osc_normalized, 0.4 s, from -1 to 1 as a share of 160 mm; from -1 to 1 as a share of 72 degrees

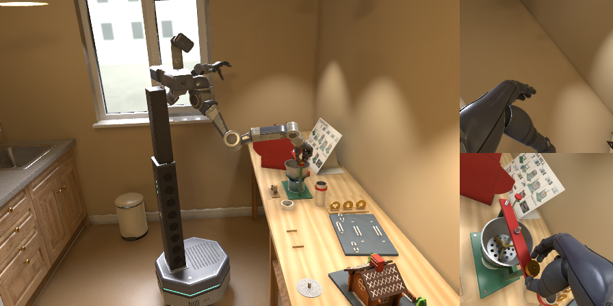R 521 -529 225, 1 0 -100, 95 32 1, 35, tips 15 22 124, 23 72 125, 7 72 125, -10 40 65, -22 39 60. L 521 418 600, 73 22 -64, -62 -18 -76, 96, tips 15 12 123, 21 -106 124, 4 -106 125, -13 -107 122, -28 -104 102. Base. Camera -513 -1873 942, 38 85 -37, 90 -43 -4

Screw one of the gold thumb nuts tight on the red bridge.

[-0.002, 0.003, 0.002, 0.000, 0.000, 0.000, 0.27, 0.000, 0.000, 0.000, 0.000, 0.000, 0.000, 0.000, 0.000, 0.000, 0.000, 0.000, 0.000, 0.000, 0.000, 0.000, -0.002, 0.002, 0.000, 0.000, 0.000, 0.000, -1.00, 0.000, 0.000, 0.000, 0.000, 0.000, 0.000, 0.000, 0.000, 0.000, 0.000, 0.000, 0.000, 0.000, 0.000, 0.000, 0.000, 0.000, 0.000]
